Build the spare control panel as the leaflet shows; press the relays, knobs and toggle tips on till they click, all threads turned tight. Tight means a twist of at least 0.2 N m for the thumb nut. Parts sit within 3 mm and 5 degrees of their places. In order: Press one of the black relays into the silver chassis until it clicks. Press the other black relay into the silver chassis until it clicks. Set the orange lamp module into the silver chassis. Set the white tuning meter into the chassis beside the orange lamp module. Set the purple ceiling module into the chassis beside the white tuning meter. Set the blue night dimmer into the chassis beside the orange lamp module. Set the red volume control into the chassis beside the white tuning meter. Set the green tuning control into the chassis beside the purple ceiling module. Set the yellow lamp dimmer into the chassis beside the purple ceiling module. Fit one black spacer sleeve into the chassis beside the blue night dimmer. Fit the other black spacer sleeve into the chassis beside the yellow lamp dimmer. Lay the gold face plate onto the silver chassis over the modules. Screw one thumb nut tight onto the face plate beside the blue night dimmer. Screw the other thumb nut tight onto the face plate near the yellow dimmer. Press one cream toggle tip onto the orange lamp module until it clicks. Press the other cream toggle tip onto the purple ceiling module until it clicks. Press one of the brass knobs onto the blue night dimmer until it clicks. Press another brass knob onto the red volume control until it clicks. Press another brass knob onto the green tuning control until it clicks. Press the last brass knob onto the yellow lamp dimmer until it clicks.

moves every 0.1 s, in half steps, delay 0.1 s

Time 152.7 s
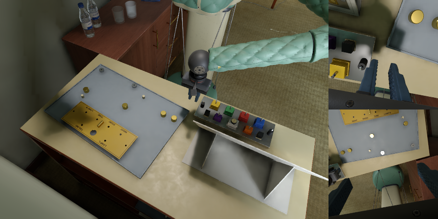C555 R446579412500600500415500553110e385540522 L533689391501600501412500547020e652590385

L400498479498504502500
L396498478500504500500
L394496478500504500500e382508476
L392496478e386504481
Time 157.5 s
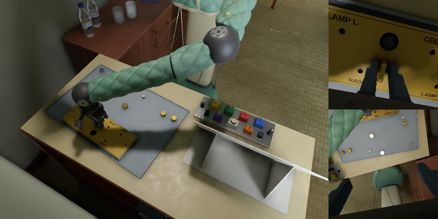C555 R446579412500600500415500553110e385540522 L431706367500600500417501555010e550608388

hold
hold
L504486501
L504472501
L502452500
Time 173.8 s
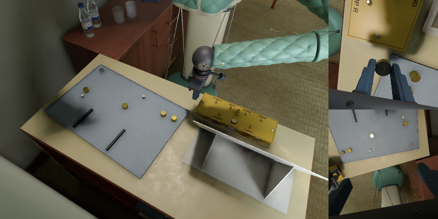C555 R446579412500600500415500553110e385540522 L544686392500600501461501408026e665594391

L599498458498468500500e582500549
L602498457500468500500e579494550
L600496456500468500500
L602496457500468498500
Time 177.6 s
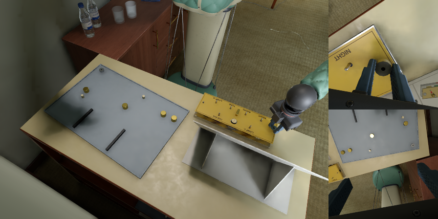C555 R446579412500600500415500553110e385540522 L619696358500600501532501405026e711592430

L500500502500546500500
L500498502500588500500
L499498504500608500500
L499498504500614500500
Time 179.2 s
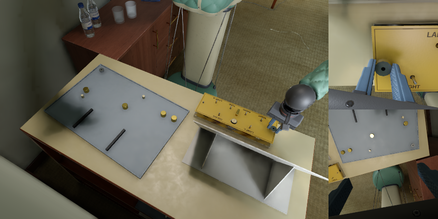C555 R446579412500600500415500553110e385540522 L619697358500600500435501576026e711593430

L500498502500614500500
L500498502500612500500
L500498502500614500500
L500498502500614500500
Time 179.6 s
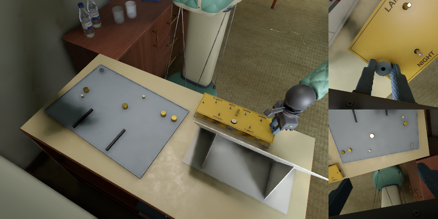C555 R446579412500600500415500553110e385540522 L619697358500600500523501597026e711593430

L500498502500614500500
L500498502500612500500
L500498502500614500500
L500498502500612500500
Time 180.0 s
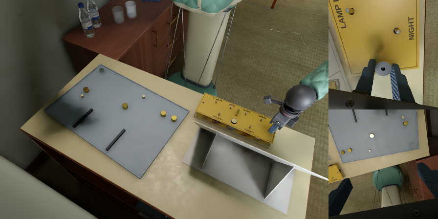C555 R446579412500600500415500553110e385540522 L619697358499600500587501549026e711593430

L500498502500612500500
L500498502500612500500
L500498502500612500500
Re506504487 L500498502500604500500e488498484
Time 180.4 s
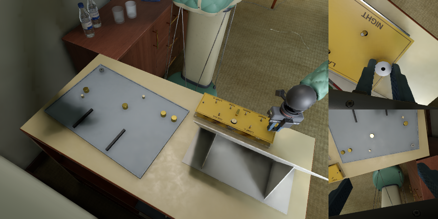C555 R446579412500600500415500553110e385540522 L619697358499600500595501469026e711593430

L500498502500568500500
L500498502500538500500
hold
hold
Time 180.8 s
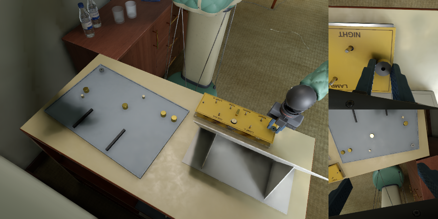C555 R446579412500600500415500553110e385540522 L619697358499600501575501434026e711592430

L500498502500500500510
L500498502500500500509
hold
hold
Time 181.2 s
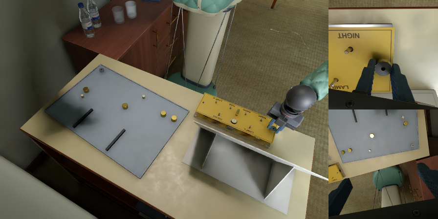C555 R446579412500600500415500553110e385540522 L619697358499600501575501434029e711592430

L499496504498492500500
L499496504498454500500
L499496504500412500500
L500496502500392500500
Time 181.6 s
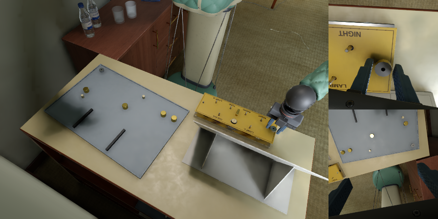C555 R446579412500600500415500553110e385540522 L619698358499600500583500445035e711593430

L500496502500388500500
L500498502500386500500
L500498502500386500500
L499496504500386498500
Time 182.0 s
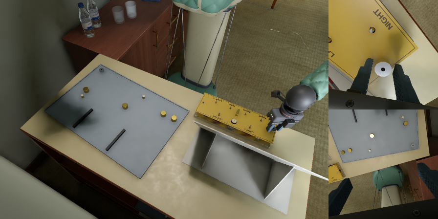C555 R446579412500600500415500553110e385540522 L619698358499600500595501531035e711593430

L499496504500386500500
L499498504500388500500
L501498504500386500500
L500496502500388500500
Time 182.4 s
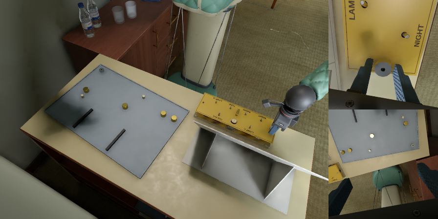C555 R446579412500600500415500553110e385540522 L619698358500600500550500586035e711593430

L500496502500388500500
L500496502500388500500
L499496504500386500500
L499496504500386500500
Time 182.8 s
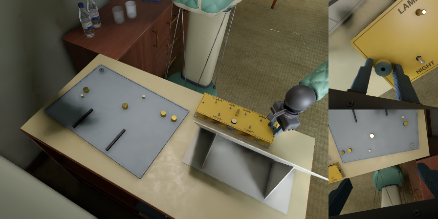C555 R446579412500600500415500553110e385540522 L619698358500600500472500596035e711593430

L499496504500386500500e490500484
L500496502500386500500
L498496502500388500500
L499498504500386500500
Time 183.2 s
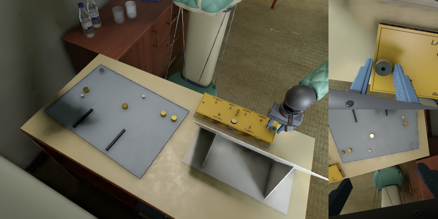C555 R446579412500600500415500553110e385540522 L619698358500600500406500535035e711593430

L499496504500386500500
L500496502500388500500
L498496502500386500500
L498496502498388500500
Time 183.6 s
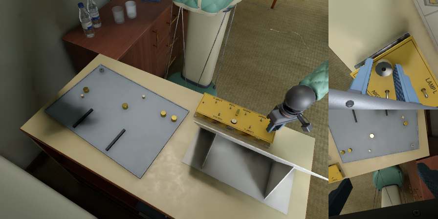C555 R446579412500600500415500553110e385540522 L619698358500600500407500464035e711593430

L500496502498386500500
L499496504500386500500
L499496504500388500500
L500496502500386500500
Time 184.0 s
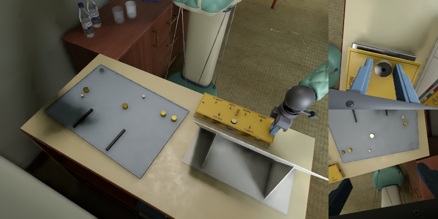C555 R446579412500600500415500553110e385540522 L618698358500600500472500404035e711593430

Re506504485 L500496502498394500500e490498486
L500496502498434500500
L498494502498462500500
hold
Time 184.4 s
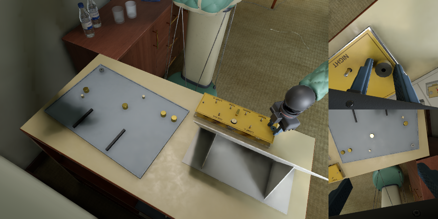C555 R446579412500600500415500553110e385540522 L618698358500600500532500405035e711592429

L499498504500500500465
hold
hold
hold
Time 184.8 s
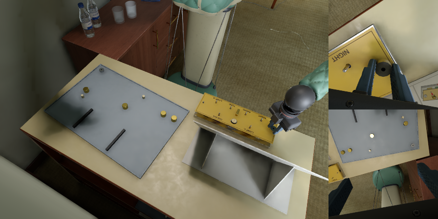C555 R446579412500600500415500553110e385540522 L618698358500600500533500406025e711592429

L499496504500508500500
L499498504500546500500
L499498504500588500500
L499498504500610500500
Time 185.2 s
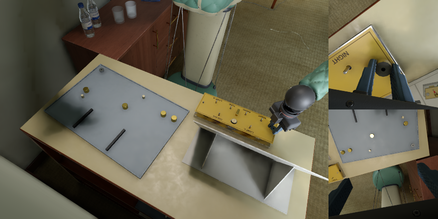C555 R446579412500600500415500553110e385540522 L618698358500600500521500402025e711592429

L499498504500614500500
L499498504500614500500
L499498504500610500500
L499498504500612500500
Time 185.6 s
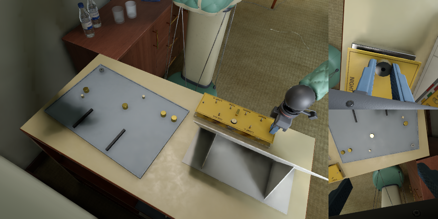C555 R446579412500600500415500553110e385540522 L618698358500600500443500418025e711593430

L499498504500612500500
L499498504500612500500
L499498504500614500500
L499498504500614500500
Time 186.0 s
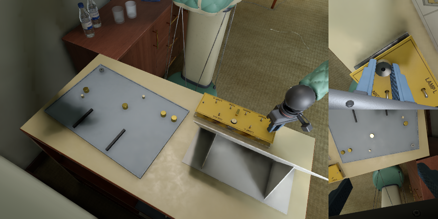C555 R446579412500600500415500553110e385540522 L619698358500600500400500496025e711593430

L499498504500612500500
L499498504500612500500
L500498502500612500500
L499498504500612498500
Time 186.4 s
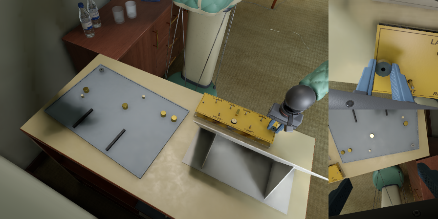C555 R446579412500600500415500553110e385540522 L619698358500600500422500563025e711593430

L499498504500614500500
L499498504500612500500
Re506504485 L499498504500610500500e490498486
L499498504500614500500
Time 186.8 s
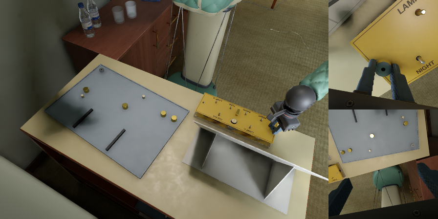C555 R446579412500600500415500553110e385540522 L619698358500600500501500600024e711593430

L500498502500628500500
L499498504500628500500
L499498504500620500500
L499498504500612500500
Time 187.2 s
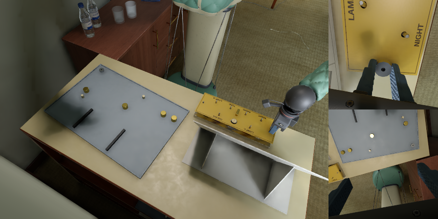C555 R446579412500600500415500553110e385540522 L619698358500600500568500573024e711592430

L499498504500614500500
L499498504500616500500
L499498504500612500500
L499498504500614500500
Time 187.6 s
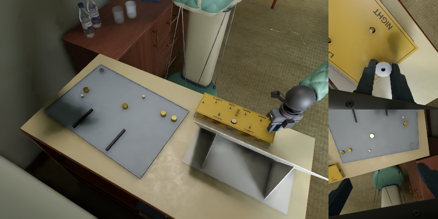C555 R446579412500600500415500553110e385540522 L619698358500600500599500490024e711593429

L499498504500608500500
L499498504500566500500
L499498504500524500500
hold
